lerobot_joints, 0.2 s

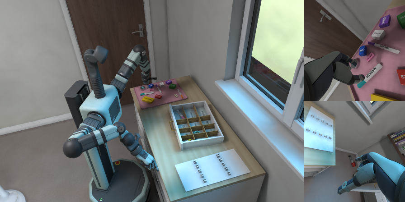R joints 160 64 38 129 72 7 -20, 440 -331 992, 1 0 -100, 97 -25 1, 61, tips 13 -11 103, 12 90 104, 5 37 62, -8 34 55. L joints 150 39 -59 119 19 11 48, 150 626 833, 0 0 -100, 38 -92 1, 21, tips 13 -16 104, 13 -63 105, 6 -37 62, -8 -34 55. Torso joints 670. Base. Camera 742 -1071 2025, -25 76 -60, 96 25 -9
{"right_j1.pos": 159.6, "right_j2.pos": 63.6, "right_j3.pos": 37.9, "right_j4.pos": 128.5, "right_j5.pos": 71.5, "right_j6.pos": 6.6, "right_j7.pos": -19.8, "right_grip.pos": 76, "right_thumb_x.pos": 12.6, "right_thumb_y.pos": -10.6, "right_thumb_z.pos": 103.2, "right_index_x.pos": 12.5, "right_index_y.pos": 89.5, "right_index_z.pos": 103.6, "right_middle_x.pos": 5.3, "right_middle_y.pos": 36.7, "right_middle_z.pos": 62.0, "right_ring_x.pos": -8.3, "right_ring_y.pos": 33.6, "right_ring_z.pos": 55.4, "left_j1.pos": 149.9, "left_j2.pos": 38.9, "left_j3.pos": -58.6, "left_j4.pos": 119.1, "left_j5.pos": 18.7, "left_j6.pos": 11.3, "left_j7.pos": 48.4, "left_grip.pos": 26, "left_thumb_x.pos": 12.7, "left_thumb_y.pos": -16.3, "left_thumb_z.pos": 104.5, "left_index_x.pos": 12.9, "left_index_y.pos": -62.6, "left_index_z.pos": 104.9, "left_middle_x.pos": 5.6, "left_middle_y.pos": -36.9, "left_middle_z.pos": 61.8, "left_ring_x.pos": -8.1, "left_ring_y.pos": -33.8, "left_ring_z.pos": 55.4, "t1.pos": 669.5, "forward.pos": 0.0, "left.pos": 0.0, "turn_left.pos": 0.0}

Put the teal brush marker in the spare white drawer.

{"right_j1.pos": 159.7, "right_j2.pos": 63.6, "right_j3.pos": 37.9, "right_j4.pos": 128.5, "right_j5.pos": 71.5, "right_j6.pos": 6.6, "right_j7.pos": -19.9, "right_grip.pos": 76, "right_thumb_x.pos": 12.7, "right_thumb_y.pos": -10.2, "right_thumb_z.pos": 103.3, "right_index_x.pos": 12.5, "right_index_y.pos": 89.5, "right_index_z.pos": 103.6, "right_middle_x.pos": 5.3, "right_middle_y.pos": 36.7, "right_middle_z.pos": 61.9, "right_ring_x.pos": -8.3, "right_ring_y.pos": 34.1, "right_ring_z.pos": 55.0, "left_j1.pos": 148.7, "left_j2.pos": 40.3, "left_j3.pos": -57.5, "left_j4.pos": 118.6, "left_j5.pos": 19.0, "left_j6.pos": 12.4, "left_j7.pos": 48.9, "left_grip.pos": 26, "left_thumb_x.pos": 13.0, "left_thumb_y.pos": -16.4, "left_thumb_z.pos": 104.4, "left_index_x.pos": 13.0, "left_index_y.pos": -62.7, "left_index_z.pos": 104.8, "left_middle_x.pos": 5.6, "left_middle_y.pos": -36.9, "left_middle_z.pos": 62.0, "left_ring_x.pos": -8.2, "left_ring_y.pos": -34.1, "left_ring_z.pos": 55.2, "t1.pos": 669.6, "forward.pos": 0.0, "left.pos": 0.0, "turn_left.pos": 0.0}
